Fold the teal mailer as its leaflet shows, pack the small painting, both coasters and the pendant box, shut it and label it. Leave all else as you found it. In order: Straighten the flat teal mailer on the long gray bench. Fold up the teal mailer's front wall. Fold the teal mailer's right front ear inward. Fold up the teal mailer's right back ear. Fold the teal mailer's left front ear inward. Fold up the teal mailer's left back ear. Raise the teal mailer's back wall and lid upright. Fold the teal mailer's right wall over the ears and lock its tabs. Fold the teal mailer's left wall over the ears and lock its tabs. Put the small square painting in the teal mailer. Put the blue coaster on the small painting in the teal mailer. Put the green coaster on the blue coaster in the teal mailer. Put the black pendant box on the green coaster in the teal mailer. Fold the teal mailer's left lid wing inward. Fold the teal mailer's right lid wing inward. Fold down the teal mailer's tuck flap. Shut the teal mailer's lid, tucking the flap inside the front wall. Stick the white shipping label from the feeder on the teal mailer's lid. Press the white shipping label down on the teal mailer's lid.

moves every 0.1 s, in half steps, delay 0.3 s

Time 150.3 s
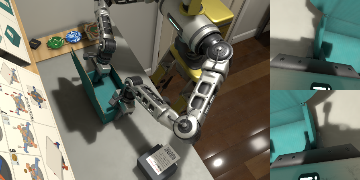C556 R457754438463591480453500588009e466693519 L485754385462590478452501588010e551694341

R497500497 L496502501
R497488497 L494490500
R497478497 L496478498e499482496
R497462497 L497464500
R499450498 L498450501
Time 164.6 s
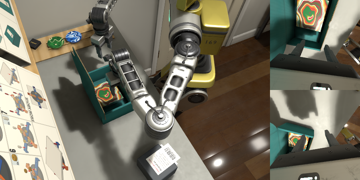C556 R472725458503600499552500585066e490681528 L494725403499600500588501548066e525672337

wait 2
L502500499
hold
L502500499
hold
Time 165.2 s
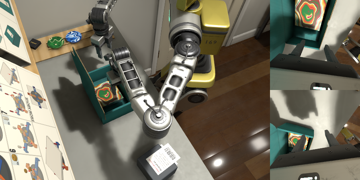C556 R472725458503600499552499585066e490681527 L494725403500600500588500548066e524672337

hold
B500500501
B500500508
B500500520
B500500535
R500500497 L500500497 B500500548
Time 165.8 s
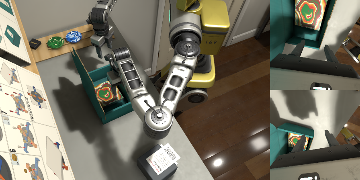C556 R472725458503600499552499585066e490681527 L495725402500600500588500548066e525672337

B500500558
B500500566
R500500500500498500500 B500500571
B500500572
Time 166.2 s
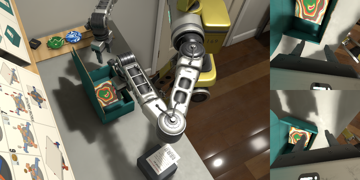C556 R472725448504600499544499590066e484681519 L501725395500600500583500556066e537672333

B500500570
B500500566
B500500558
B500500548
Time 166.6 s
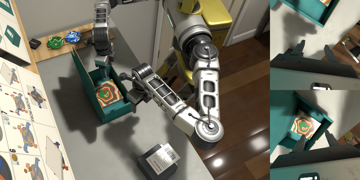C556 R477725428504600500523499597066e473681499 L516725381500600500569500573066e565672329

B500500536
B500500522
B500500508
R498500501498502501500 L498500501
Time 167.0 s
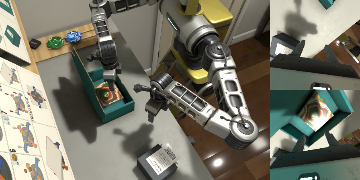C556 R484725411504600501505499600066e468681481 L531725373500600500555500584066e588672330

hold
R498500501500500500500
hold
hold
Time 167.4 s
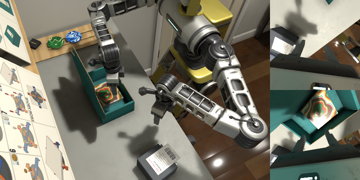C556 R486725408503600501502499600066e467681477 L534725371500600500551500586066e593672330

R475502548 L479498500500512500504
R451502596 L457496500500524500500
R440502613500498500500 L448494501500528500500
R443502611500496500540 L449494499500528500500
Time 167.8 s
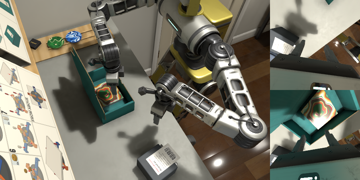C556 R486725409503600501501499600066e467681477 L534725371500600500552500585066e593672330

R446502611500488500540 L451496498500528500500
R444504612500482500534e505492618 L451496498498528501500
R443504611501480502500e513488613 L452496500498528501500
R441502609501480502500e523490605 L452494500500528500500
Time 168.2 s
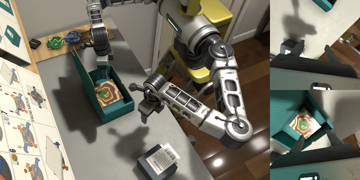C556 R473726433503600500499500600092e462682501 L523723371501600500569499572070e583672330

R439506609501480502500e531492603 L449494499500528500500
R434510607500480500500e536490593 L452496500501526502500
R432512604500482500500 L473498500
R431514600501480502500 L492500499498504501500
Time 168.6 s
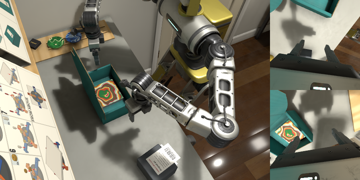C556 R460726458502600500484500599110e465680526 L512722371501600500583499556070e572672331

R428518597500480503500
R425522597500480503500
R424524598500480503500
R425528597501480502500
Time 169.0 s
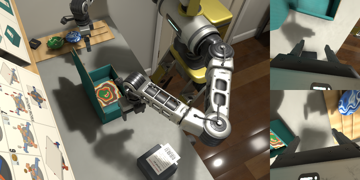C556 R445729481502600500470500595110e474679545 L507722371500600500588500548070e567672332

R427532596501484502500
R433532588501488502500 L500500500
R458520552501492502500
R485508516
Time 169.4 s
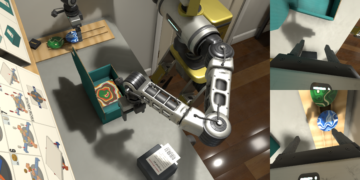C556 R429735503501600500456500590110e480679553 L507722371500600500588500548070e567672332

R499500498
hold
hold
hold
